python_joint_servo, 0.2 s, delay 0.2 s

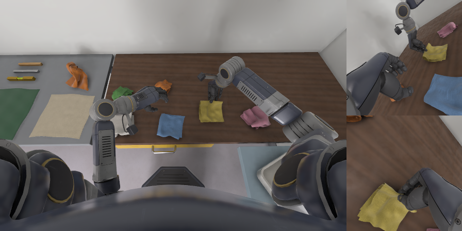R joints 45 55 -84 82 47 -79 33, 499 -195 847, -40 -2 -92, 92 5 -40, 0, tips 17 37 123, 21 50 126, 5 46 125, -12 47 122, -28 49 109. L joints 26 -5 -22 117 49 -74 -55, 412 56 942, 27 -35 -90, -54 72 -44, 42, tips 15 -18 124, 21 -76 125, 4 -75 125, -12 -76 122, -27 -78 109. Torso joints 622. Base. Head 0 63. Camera 96 -1 1463, 45 0 -89, 0 -100 0
right.servo_j([0.781, 0.964, -1.464, 1.432, 0.825, -1.377, 0.569])
right.gripper.move(0.000)
right.move_thumb(0.017, 0.037, 0.123)
right.move_index(0.021, 0.050, 0.126)
right.move_middle(0.005, 0.046, 0.125)
right.move_ring(-0.012, 0.047, 0.122)
right.move_little(-0.028, 0.049, 0.109)
left.servo_j([0.457, -0.090, -0.392, 2.045, 0.863, -1.295, -0.951])
left.gripper.move(0.042)
left.move_thumb(0.015, -0.018, 0.124)
left.move_index(0.021, -0.076, 0.125)
left.move_middle(0.004, -0.075, 0.125)
left.move_ring(-0.012, -0.076, 0.122)
left.move_little(-0.027, -0.078, 0.109)
torso.move(0.622)
base.move(0.000, 0.000, 0.000)
head.move(0.001, 1.101)

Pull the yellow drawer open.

right.servo_j([0.875, 0.952, -1.478, 1.599, 0.764, -1.391, 0.610])
right.move_thumb(0.020, 0.073, 0.104)
right.move_index(0.018, 0.027, 0.114)
right.move_middle(0.005, 0.036, 0.119)
right.move_little(-0.028, 0.050, 0.109)
left.servo_j([0.452, -0.285, -0.393, 2.127, 0.784, -1.071, -0.955])
left.move_index(0.021, -0.077, 0.125)
left.move_ring(-0.012, -0.076, 0.121)
left.move_little(-0.027, -0.078, 0.110)
head.move(0.000, 1.101)
